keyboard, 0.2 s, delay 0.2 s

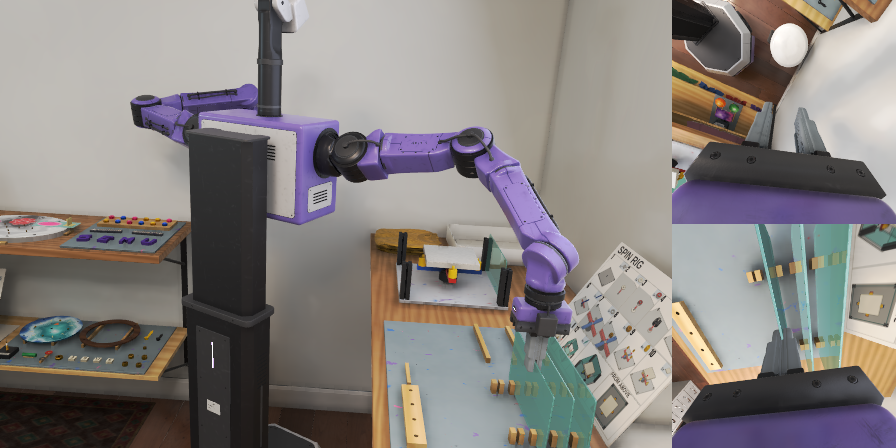R 393 541 958, 0 100 0, 100 0 -5, 2. L -281 373 1974, 0 100 0, -23 0 97, 33. Base. Camera 666, 1 29 96, 100 -5 0

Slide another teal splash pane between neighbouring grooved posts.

R> r19 x2
